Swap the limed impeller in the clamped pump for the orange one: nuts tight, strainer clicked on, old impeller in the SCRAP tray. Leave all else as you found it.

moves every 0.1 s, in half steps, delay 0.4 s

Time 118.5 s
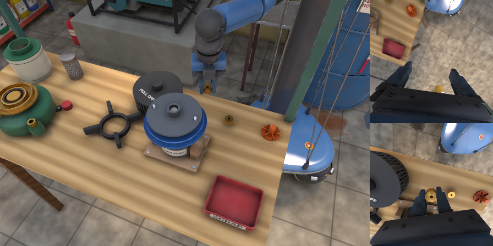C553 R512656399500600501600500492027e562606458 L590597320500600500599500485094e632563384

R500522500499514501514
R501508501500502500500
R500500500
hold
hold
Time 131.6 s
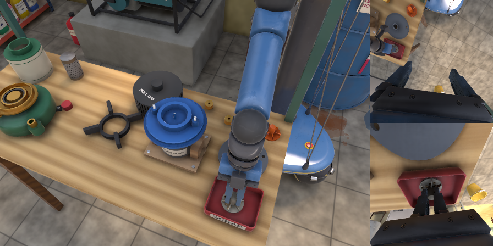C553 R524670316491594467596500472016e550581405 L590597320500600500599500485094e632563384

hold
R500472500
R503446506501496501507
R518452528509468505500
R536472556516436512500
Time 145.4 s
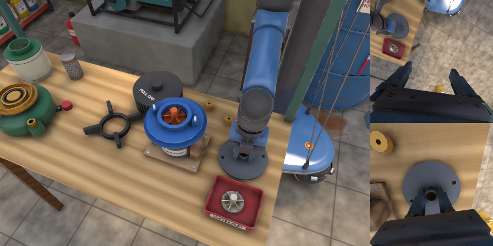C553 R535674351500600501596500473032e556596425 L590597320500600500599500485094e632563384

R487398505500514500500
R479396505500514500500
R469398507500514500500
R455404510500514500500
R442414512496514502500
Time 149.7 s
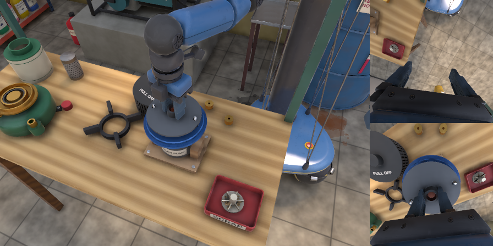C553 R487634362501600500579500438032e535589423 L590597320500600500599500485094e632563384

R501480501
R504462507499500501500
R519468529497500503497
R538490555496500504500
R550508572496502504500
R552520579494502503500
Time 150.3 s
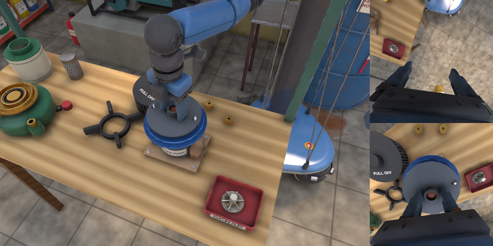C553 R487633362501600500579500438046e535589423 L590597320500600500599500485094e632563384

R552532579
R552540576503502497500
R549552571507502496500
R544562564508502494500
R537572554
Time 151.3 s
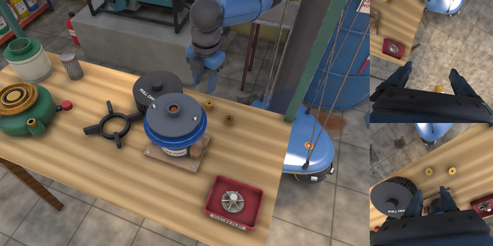C553 R509646395500600500577500436043e559605455 L590597320500600500599500485094e632563384

R500522500
hold
hold
hold
hold
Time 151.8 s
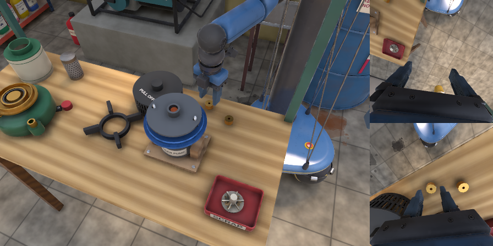C553 R513666400500600500577500436043e564606461 L590597320500600500599500485094e632563384

R500500500
hold
hold
hold
hold
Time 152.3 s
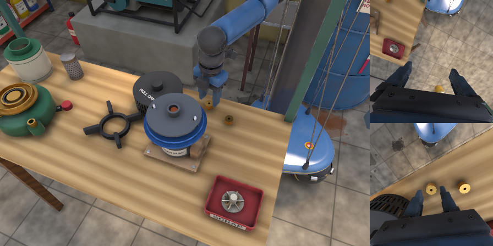C553 R513666400500600500577500436043e564606461 L590597320500600500599500485094e632563384

R500516500
R500532500
R500538500
R500534500
R500520500
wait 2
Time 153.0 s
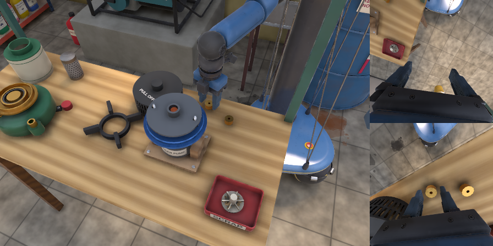C553 R513671400500600500577500436043e564606461 L590597320500600500599500485094e632563384

R501498501500500500460
R501500501500500500460
R500500500500500500460
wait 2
R500500500500500500472
hold
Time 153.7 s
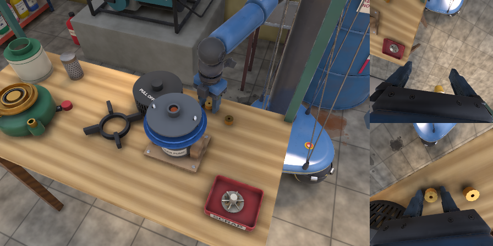C553 R513675400500600500577500436043e564606460 L590597320500600500599500485094e632563384

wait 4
R501488501
R501472501500494500500
R499444499500464500500
R497420497500430500500
R491404495500406500500
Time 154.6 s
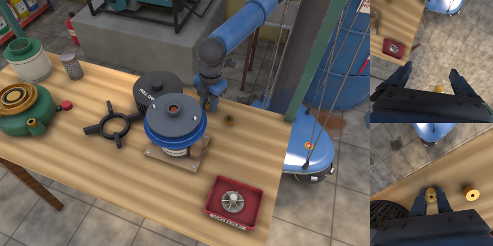C553 R513675400500600500577500436027e564606460 L590597320500600500599500485094e632563384

R484398488500396500500
R471400475500392500500
R457410464501392501500
R442424454500394506500
R433434445495394509500
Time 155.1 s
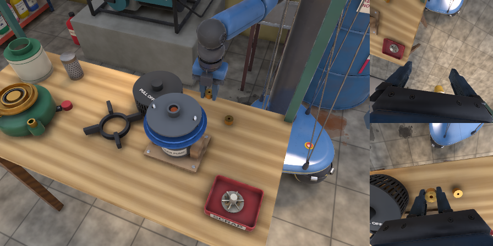C553 R512658399500600500597500477027e564606460 L590597320500600500599500485094e632563384

R430440443495392511500
R429444441496392513500
R425448440502394510500
R425458440506394505500
R429480441510396498500
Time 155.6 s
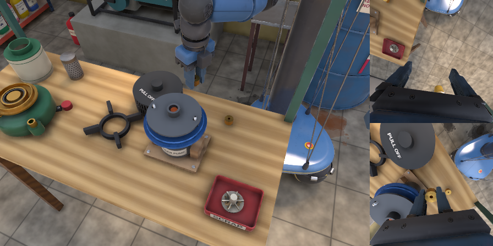C553 R499635389497600497571504570027e551603446 L590597320500600500599500485094e632563384

R438506449513404493500
R459528467510424495500
R483538486504446498500
R499526499500470500500
hold
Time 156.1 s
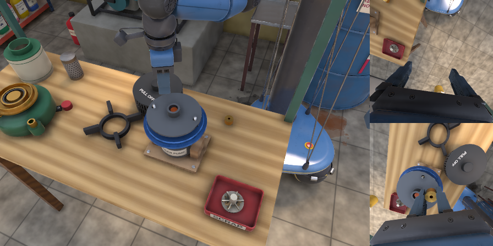C553 R479623372497600497478503598027e533591429 L590597320500600500599500485094e632563384

R503500503
hold
hold
hold
R499500499
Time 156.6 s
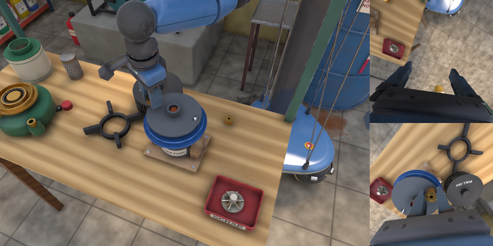C553 R473630368500600500439500579027e528586424 L590597320500600500599500485094e632563384

hold
hold
hold
R501502501
R503506503
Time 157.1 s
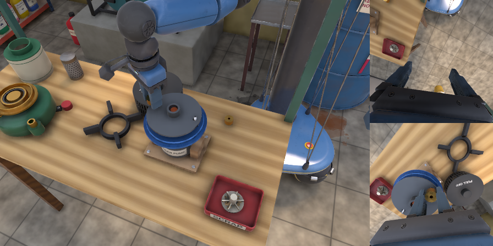C553 R473630367500600500439500579027e528586424 L590597320500600500599500485094e632563384

R503512503
R501518501
hold
R501506501
hold
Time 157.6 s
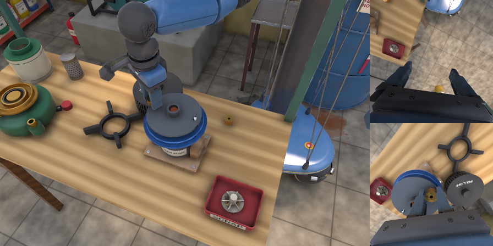C553 R474631368500600500439500579027e528586424 L590597320500600500599500485094e632563384

hold
R500506500500546500500
R500506500500594500500
R500506500500612500500
R500506500500614500500
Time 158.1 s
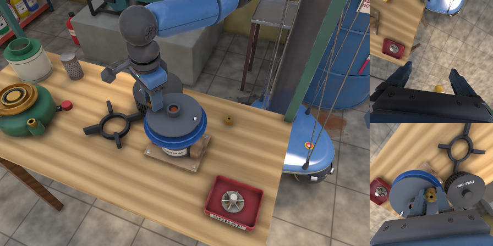C553 R474632368500600500439500580027e528587424 L590597320500600500599500485094e632563384

R500506500500614500500
R499506501500614500500
R499506501500614500500
R499506501500614500500
R499506501500614500500
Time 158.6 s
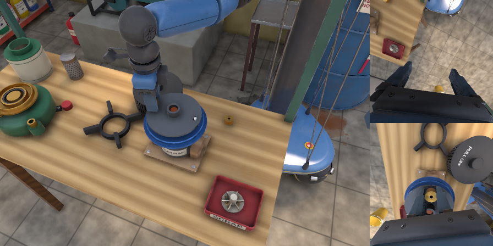C553 R474632367500600500522500598027e528586424 L590597320500600500599500485094e632563384

R499504501501616501500
R499504501501616501500
R499504501501614501500
R500504503501614501500
R500504503501614501500
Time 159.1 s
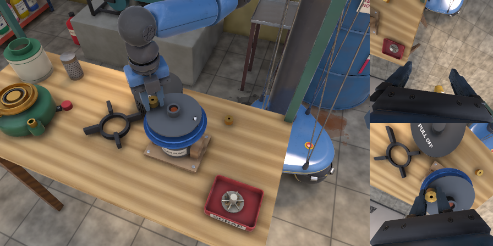C553 R474632367500600500592500538027e528586424 L590597320500600500599500485094e632563384

R500504503501614501500
R500504503501614501500
R500504503501616501500
R500504503501614501500
R501504501501614501500
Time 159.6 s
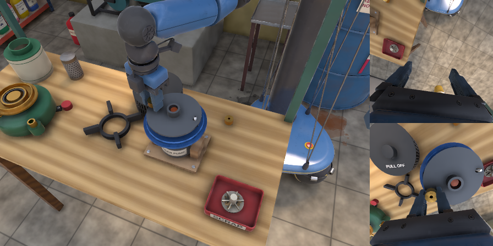C553 R473633367500600500571500429027e528586424 L590597320500600500599500485094e632563384

R501504501501614501500
R501504501500614500500
R501504501500614500500
R501504501500614500500
R500504500500614500500
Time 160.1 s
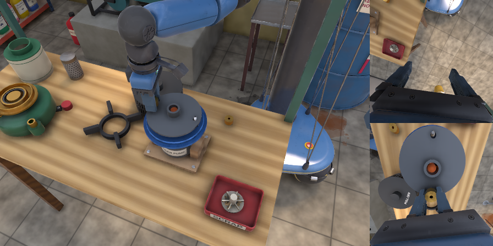C553 R473633368500600500471500404027e528586424 L590597320500600500599500485094e632563384

R500504500500614500500
R500504500500616500500
R500504500500616500500
R500504500500606500510
R500504500500566500509
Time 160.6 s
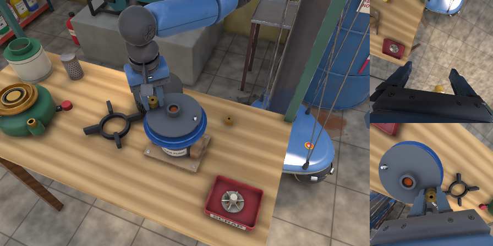C553 R473633368500600500402500478027e528586424 L590597320500600500599500485094e632563384

R500504500500524500500
hold
hold
hold
R500498500500492500500
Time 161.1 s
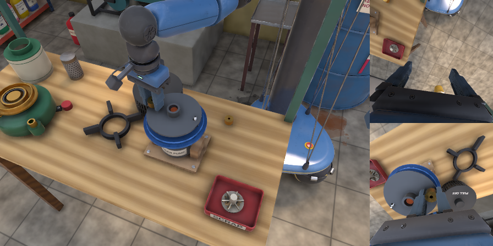C553 R474633368500600500418500557029e528587424 L590597320500600500599500485094e632563384

R500498500500454500500
R500498500500412500500
R501498501500392500500
R500498500500388500500
R500500500500386500500
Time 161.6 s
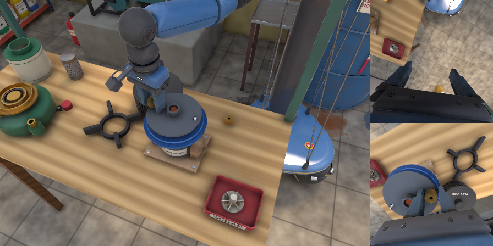C553 R473633368500600500415500552036e528587424 L590597320500600500599500485094e632563384

R500500500500386500500
R501500501500386500500
R501498501500388500500
R501498501501388499500
R500498500501386499500
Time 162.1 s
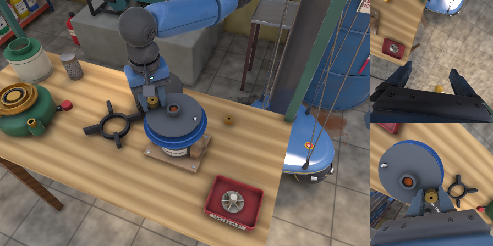C553 R473633367500600500411500454036e528587424 L590597320500600500599500485094e632563384

R500498500500386500500
R500500500500388500500
R500500500500388500500
R500498500500388500500
R500498503500388500500
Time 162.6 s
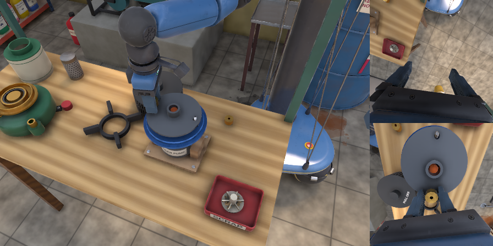C553 R473633368500600500487500401036e528586424 L590597320500600500599500485094e632563384

R500500503500386500500
R500500500501386499500
R500498500501388499500
R500498500500388500500
R501498501500388500500
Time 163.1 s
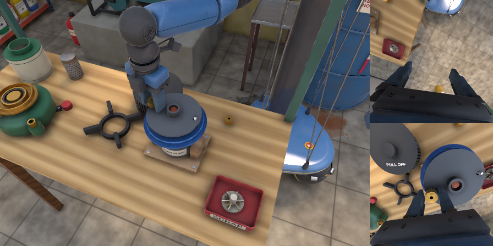C553 R473633368500600500586500450036e529587424 L590597320500600500599500485094e632563384

R501498501500386500500
R500498500500386500500
R500500500500388500500
R500500500500388500500
R500500500500386500500
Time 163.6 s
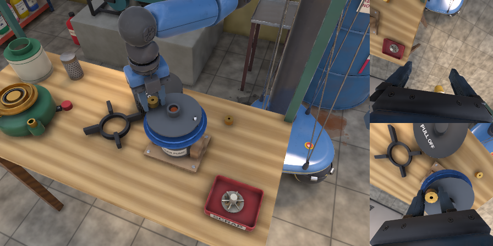C553 R473633368500600501591500542036e528586424 L590597320500600500599500485094e632563384

R500498500500386500500
R501498501500388500500
R501498501500396500464
R500498500500434500500
hold
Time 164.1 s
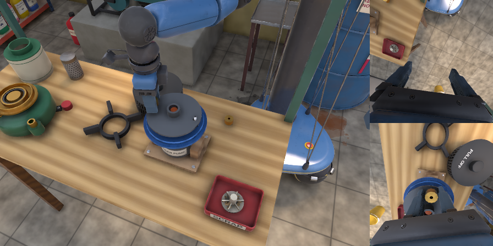C553 R473633367500600500496500600036e528586424 L590597320500600500599500485094e632563384

R500500500
hold
hold
hold
hold
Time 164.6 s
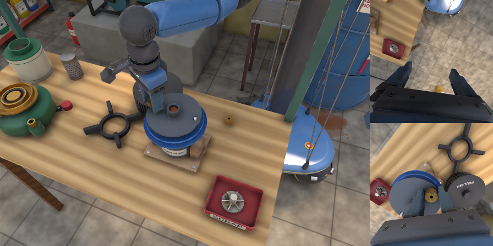C553 R473632367499600500439499579030e529587424 L590597320500600500599500485094e632563384

R501500501500546500500
R501500501500594500500
R501500501500612500500
R501500501500612500500
R501500501500612500500
R501500501500614500500
R501500501500614500500
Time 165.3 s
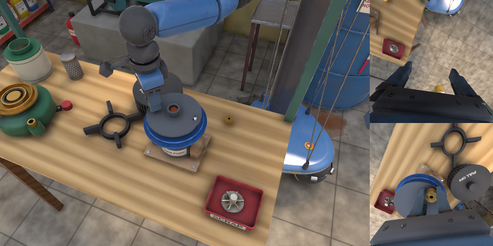C553 R473632367499600500470500595027e529587424 L590597320500600500599500485094e632563384

R501500501500614500500
R501500501499612501500
R501500501499612501500
R501500501500614500500
R501500501500614500500
